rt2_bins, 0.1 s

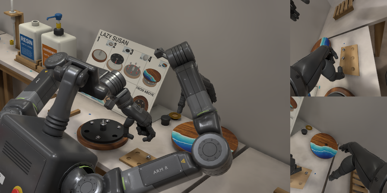R 561 -170 245, 0 0 -100, 100 0 0, 96, tips 15 -12 123, 21 106 124, 4 106 125, -13 107 122, -28 104 102. L 465 -32 73, 0 0 -100, -57 82 1, 17, tips 17 -24 106, 17 -70 108, 6 -44 74, -10 -40 65, -22 -40 58. Camera -443 -940 890, 64 63 -45, 72 -69 7

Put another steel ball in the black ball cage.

0 128 128 128 128 128 128 0 128 128 128 128 128 128 128 128 128 128 128 128 128 128 128 133 112 126 129 129 136 210 128 128 128 128 128 128 128 128 128 128 128 128 128 128 128
